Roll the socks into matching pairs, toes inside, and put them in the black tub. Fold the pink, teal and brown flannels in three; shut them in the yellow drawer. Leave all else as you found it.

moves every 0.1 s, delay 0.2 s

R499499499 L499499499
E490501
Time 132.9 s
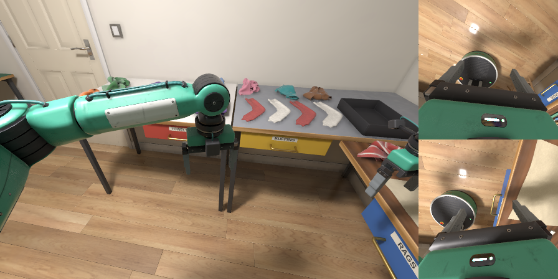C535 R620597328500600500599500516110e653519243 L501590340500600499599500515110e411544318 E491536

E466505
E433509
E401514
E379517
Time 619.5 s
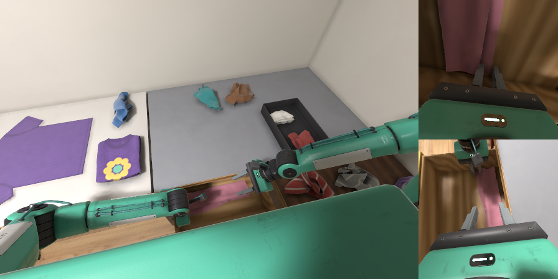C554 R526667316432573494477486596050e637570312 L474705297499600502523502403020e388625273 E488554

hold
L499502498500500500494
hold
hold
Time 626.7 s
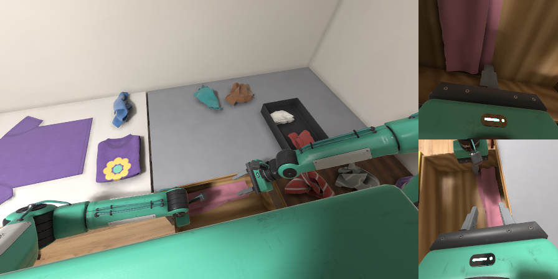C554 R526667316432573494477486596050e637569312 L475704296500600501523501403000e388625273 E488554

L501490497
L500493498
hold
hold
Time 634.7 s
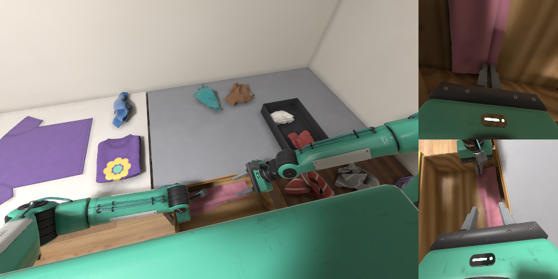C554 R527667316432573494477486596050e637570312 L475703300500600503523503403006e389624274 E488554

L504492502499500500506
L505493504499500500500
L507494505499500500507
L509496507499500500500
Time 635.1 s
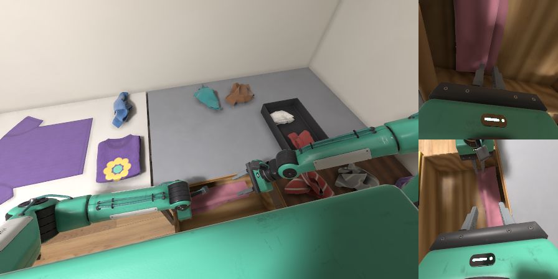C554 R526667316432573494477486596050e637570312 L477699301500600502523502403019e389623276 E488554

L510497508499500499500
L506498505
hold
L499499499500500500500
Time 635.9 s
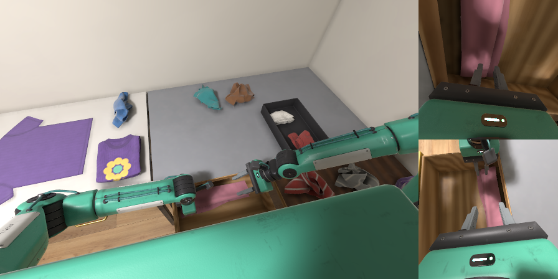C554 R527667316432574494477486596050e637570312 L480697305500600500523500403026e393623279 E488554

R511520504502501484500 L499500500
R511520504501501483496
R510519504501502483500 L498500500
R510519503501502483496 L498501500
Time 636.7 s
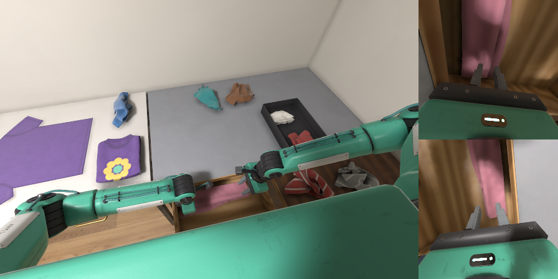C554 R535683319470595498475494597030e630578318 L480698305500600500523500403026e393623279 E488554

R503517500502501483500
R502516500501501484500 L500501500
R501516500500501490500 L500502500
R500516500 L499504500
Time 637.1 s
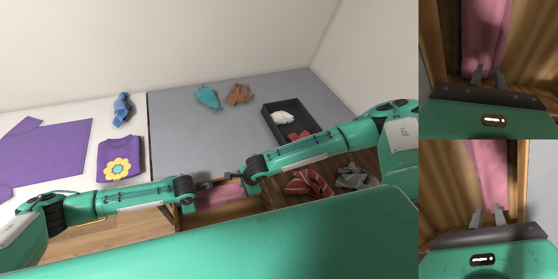C554 R537691320494600500476498597026e619584325 L480699305500600500523500403026e393623279 E488554

R501516499 L500505499
R501516499 L500505499
R500514500 L500506499
R501517498499500499500 L499507500
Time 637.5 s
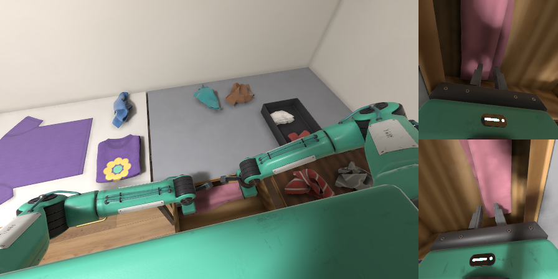C554 R537697320499600500477499597026e613588327 L480701305500600500523500403026e393624279 E488554

R501520497 L499506501
R502522495 L500505501
R502523494 L500505500
R503524493 L500505500
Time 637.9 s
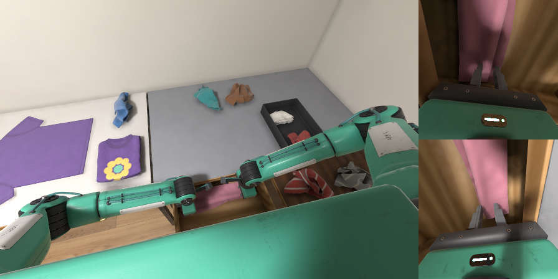C553 R537699323498600507478492597026e614590327 L480704307500600500523500403026e394625279 E488554

R503524492 L500503501
L500501501500500500497
L500501501500500500496
hold
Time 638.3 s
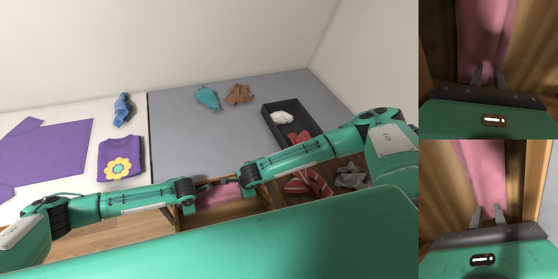C553 R536699324497599511478489597026e614591327 L480705307500600500523500403026e395626280 E488554

L500501500499500500503
hold
hold
hold
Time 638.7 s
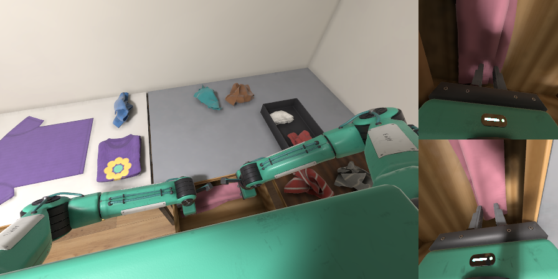C553 R536699324497599511478488597026e614591327 L480705307500600500523500403025e395626280 E488554

R503509490490498497500e491498507 L499498500503500500500
R504496489492498497500e497492506 L500494500506500501500
R503488490494499498500 L500492499507500502500
R501484494499499499500 L500491497507500502500
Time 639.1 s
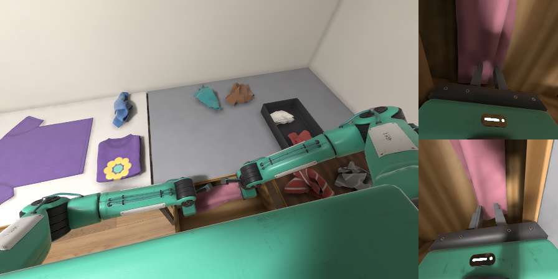C554 R537698322497600509478490597026e614590326 L480705306500600503523503403025e395625278 E488554

R500489496505499501500 L500493497508500502500
R500497498509500502500 L500495498509500502500
R500503499510500503500 L499496499509500502500e500499500
R499505500510500502500 L499496499508500502500
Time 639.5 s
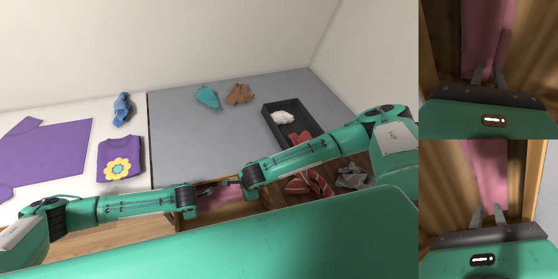C554 R537694320497599513477487596026e616588326 L480701305497599514523514404025e394626277 E488554

R499504499507500501500 L500497500505500501500
hold
L500500499501500500500
hold
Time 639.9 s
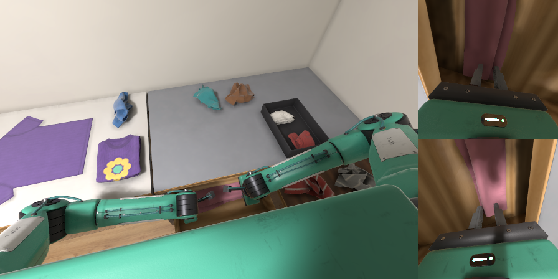C554 R537696320494597524477475594026e617593322 L480700305495597523522524405025e394626277 E488554

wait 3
R501500499
R501501500 L499500500
hold
hold
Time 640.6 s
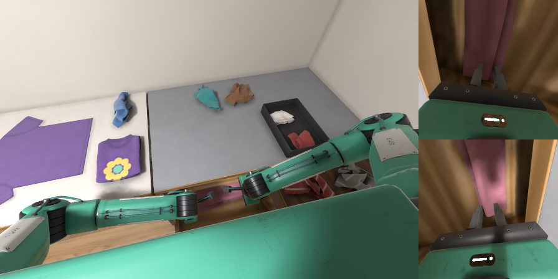C554 R537696320494597524477475594026e618593322 L480700305495597524522524406025e394626276 E488554

hold
R498503504504500501492 L498500504504500501493
R497507508508500502485 L497500509508500502486
R497508509510500502500 L498500510510500503500
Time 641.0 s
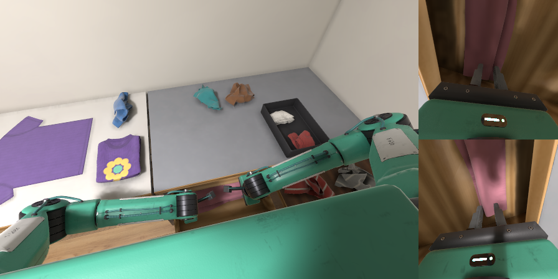C554 R537696320494597525477475594026e618593322 L480700305495597524522525406025e394626276 E488554

R497507507510500502496 L498501508510500503496
R498507505510500503500 L498502505510500502500
R499507503510500503500 L498502504510500502500
R499507501 L499504501
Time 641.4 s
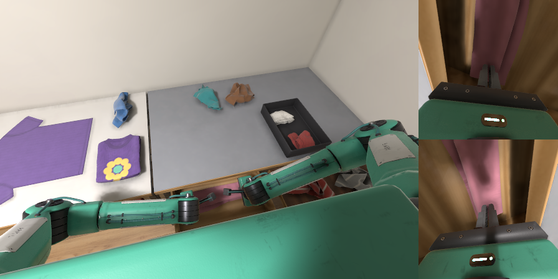C554 R536700324491592538478461590004e617597320 L479701310491592538521539410005e395627276 E488554

R499507500502500500500 L499506500
R499506500 L499506500
R500505499e496502502 L499505499
Re497500503 L500503499
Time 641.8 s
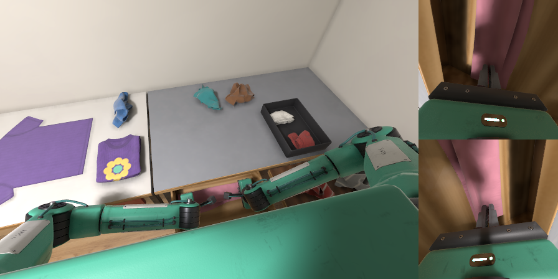C554 R536703325489589544479455587004e617601318 L479703311490589544520545413005e396628275 E488554

R500503499
L500502499500500500500
hold
hold
R501503498 L500502498
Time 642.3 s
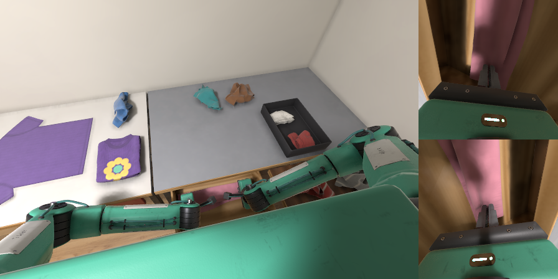C554 R536703325489589545479454586004e616601319 L479704311490589544520546413004e396629275 E488554

R501503496499500500500 L500502496499500500500
R502503492498500500500 L501502492498500499500
R503503488 L502502489
R504503485498500499500 L502502486498500500500
R504503484498500499500 L503502484498500500500e501502498
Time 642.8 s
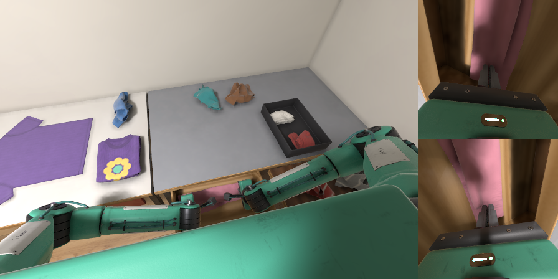C554 R536703324489589544480455587003e616601318 L479703309490590543521544413004e396629274 E488554

R505503484497500499500 L503502484498500499500e501501498
R505503484 L503502485498500499500
R504503485498500499500 L502502486498500500500
R503503487498500499507 L502502488498500500506
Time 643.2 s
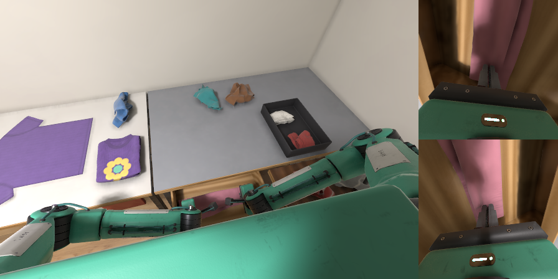C554 R538703318490590542479457588003e618602317 L481704304491590542521543412004e396630273 E488554

R503500490494500498500 L501499490494500499500
R503496491489500497509 L501494492489500497512
R501493494486500497500e498484513 L501491495487500496500
R500490495485500497503e497481515 L501489496486500497503
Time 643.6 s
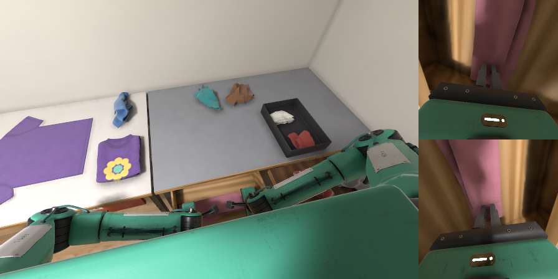C554 R539703314491592539479460589010e618602316 L481703300491592538521539410010e396630272 E488554

R500491495487500497500 L501492495487500497500
R501496494489500497503 L501496494490500497503
R501499494491500497500 L500499494491500498500
R501500494491500498503 L500500495491500498503
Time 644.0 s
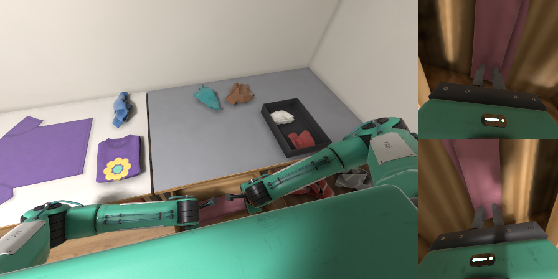C554 R539700312496598518477482596022e618595321 L482700297496598518523518404022e394628274 E488554

R501501494491500498500 L501501495491500498500
R500501495491500498500 L501502495491500498500
R499501496494500499500 L501501496494500498500
R500500498497500499500 L500500498
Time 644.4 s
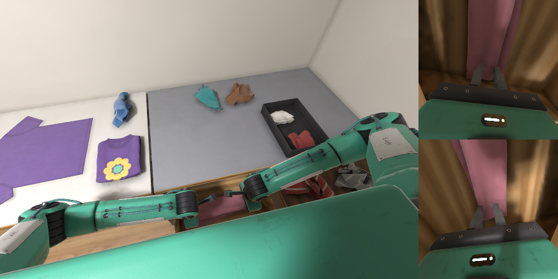C554 R540700310499600506477494597025e616593323 L482700296499600506523506403025e394627275 E488554

hold
L499500499500500500500
hold
R500501498 L500501498499500500500
R501503496499500500500 L501502497498500500500
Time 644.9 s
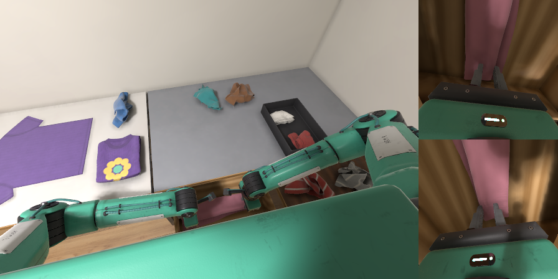C554 R540700309500600500477500597025e615592324 L482700295500600500523500403025e394627275 E488554

R501504495498500500500 L501504496498500499500
R500504495497500499500 L500504497498500499500
R500503496 L500504497498500499500
R500503498498500499500 L500503498498500499500
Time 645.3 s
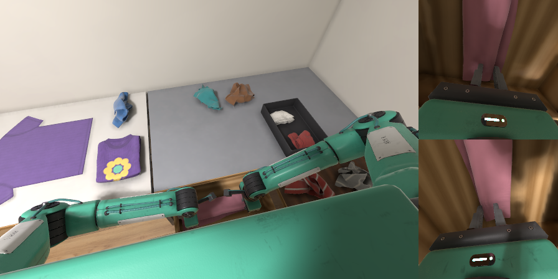C554 R540702308500600499477501597025e615593324 L483701294501600498523498403025e394627274 E488554

R500503499498500500500 L500503498498500500500
R499503499 L500503499
R500503499 L500503499
R499502499499500499500 L499503499
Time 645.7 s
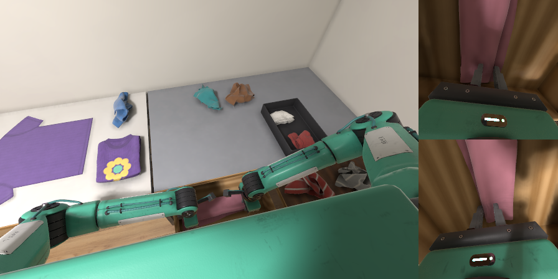C554 R540703307501600495477505597025e614594325 L483703294502600495523495403025e394628274 E488554

R499502499 L499503499499500499500
R500503499 L500503499
hold
R500504499
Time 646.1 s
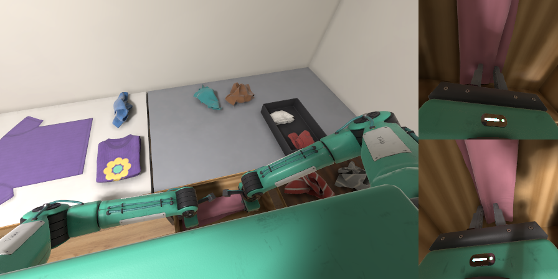C554 R540704308502600494477506597024e613594325 L483705294502600494523494403025e394628274 E488554

R500504499499500500500
Re497499503
hold
hold
R501503499499500500497 L500502499499500500497
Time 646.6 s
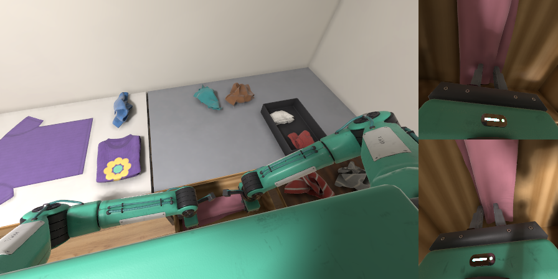C554 R540704308501600494477506597024e613594326 L483705294502600494523494403025e394628274 E488554

hold
hold
hold
R500503498499500500496 L500502498500500500497
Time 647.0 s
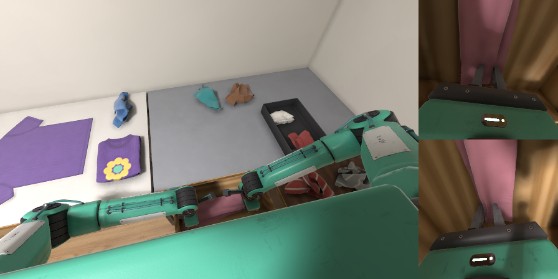C554 R540704308501600494477506597021e613593326 L483705294502600494523493403022e395628274 E488554

hold
hold
R501503498499499499496 L499502497499500500496
hold
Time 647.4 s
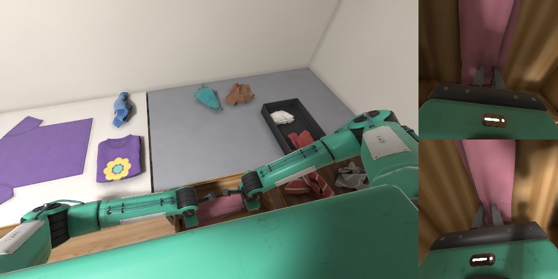C554 R540704308501600494477506597018e613593326 L483705294501600494523494403019e395628274 E488554

R501503498500500500500
R501503497500500500496 L500502498499500500496
hold
R501502498
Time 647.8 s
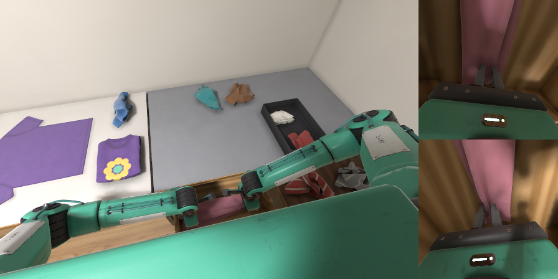C554 R540704308501600494477506597014e613594326 L483705294501600494523494403015e395628274 E488554

hold
R501502498499500500497 L500502498500500499497
L500502498500500499497
hold
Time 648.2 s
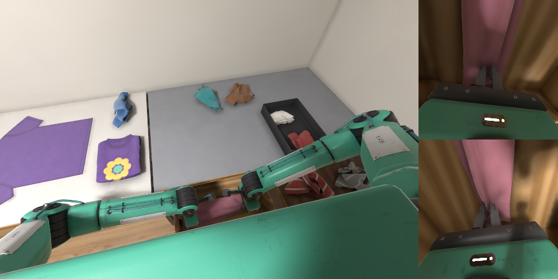C554 R540704308501600494476506597007e613594326 L483705294501600494523494403007e395628274 E488554

hold
R501502499500500500497 L500501498499500500497
hold
R501502499500501499505 L500501498500500500507
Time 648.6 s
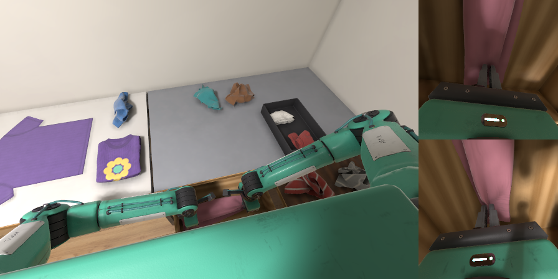C554 R540704308501600494476506597006e613594326 L483705294502600494523494403006e395628274 E488554

hold
R501502499500500500500
hold
hold
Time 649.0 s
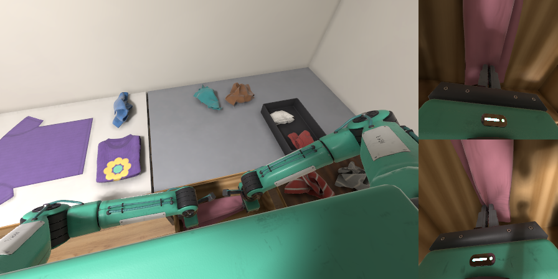C554 R540704308502600494477506597004e612594326 L483705294502600494523494403004e395628274 E488554

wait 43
R501502499500500500497 L499501499499500500497
Le500498504
hold
hold
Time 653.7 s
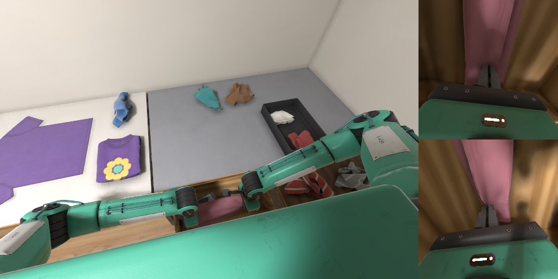C554 R540704308501600494477506597003e613594326 L483705294502600494523493403004e395628274 E488554

hold
R501502499500500499504
hold
hold
hold
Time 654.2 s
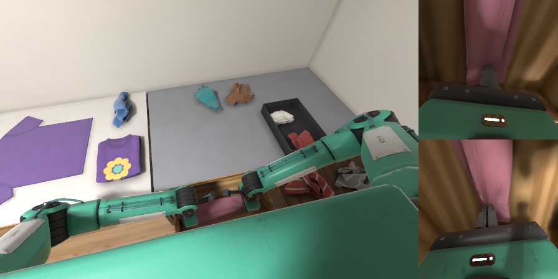C554 R540704308501600494477506597002e613594325 L483704294502600493523493403000e395627275 E488554

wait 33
L500498498501500500500
L500494498502500501500
L500493499503500501500
L500495499503500500510
L500497497502500500500
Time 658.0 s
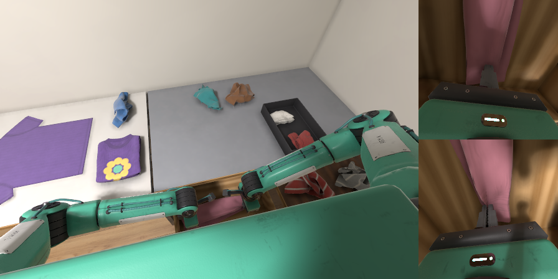C554 R540704308501600494477506597002e613594325 L483704293502600494523494403000e394627275 E488554

L500499495502500501509
L501500494502500501500
L502500493502500501509
L501501493502500500500
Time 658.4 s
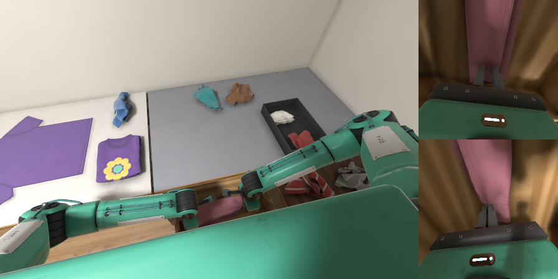C554 R540704308501600494477506597002e613594325 L483702292501600498523498403017e394628274 E488554

L501501495503500500500
L500501497
L500502498
L500503499
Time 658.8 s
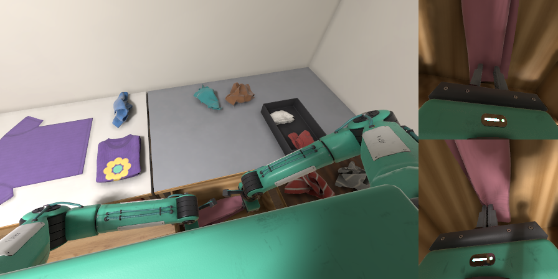C554 R540704308501600494477506597002e613594326 L483703290500600501523501403026e394629273 E488554

L500503499
L500503499
L500504499
hold
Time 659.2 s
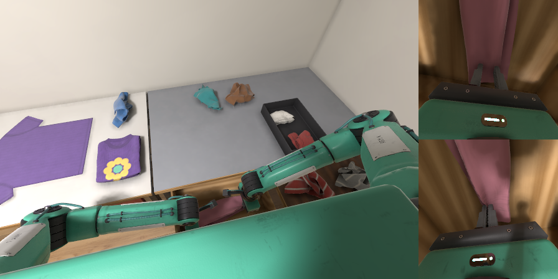C554 R540704308501600494477506597002e613594326 L484704290500600502523502403026e395629273 E488554

hold
L500498499
L500494499
L500491499
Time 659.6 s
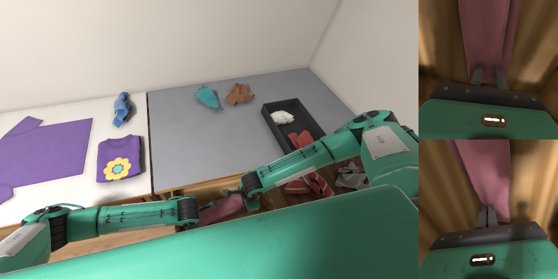C554 R540704308501600494477506597002e613594326 L484704290500600502523502403026e395629272 E488554

L500490499
L499491500
L499491499
L501494495
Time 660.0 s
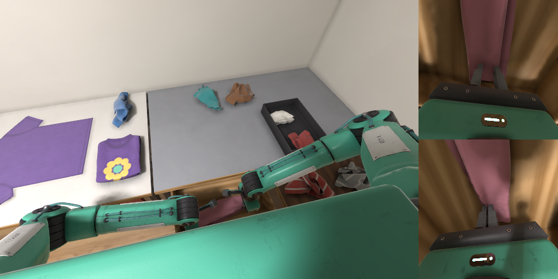C554 R540704308501600494477506597002e613594326 L484701290500600502523502403026e394629273 E488554

L502498491
L503500488
L502500489
L501502493
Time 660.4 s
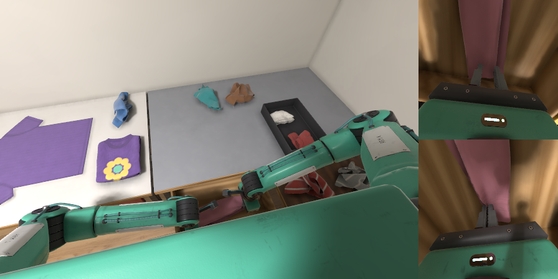C554 R540704308501600494477506597002e613594326 L484699287500600502523502403026e394629273 E488554

L500504497
L500505498
L500505498
L500503499
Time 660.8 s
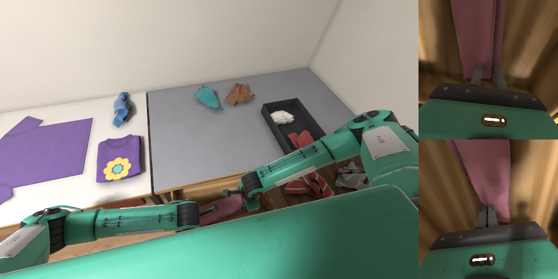C554 R540704308501600494477506597002e613594326 L485700285500600502523502403026e394630271 E488554

hold
hold
L500502499
L500504499
L500505499
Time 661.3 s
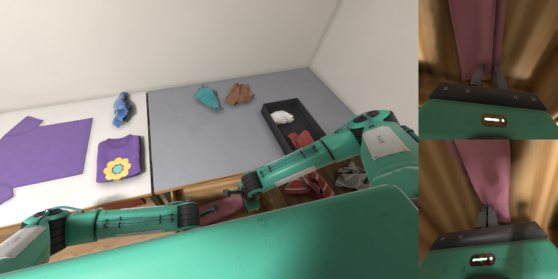C554 R540704308501600494477506597002e613594326 L485702285500600502523502403026e394630271 E488554

L500505499
L500504499
L500504500
hold
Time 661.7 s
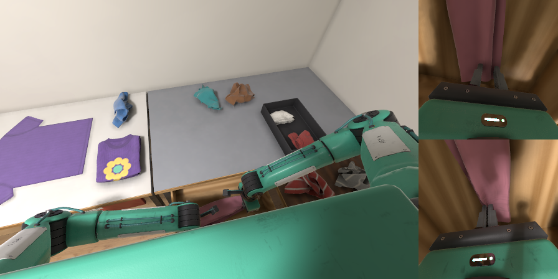C554 R540704308501600494477506597002e613594326 L485704285500600502523502403026e395631270 E488554

hold
hold
L500501499500500500494
hold
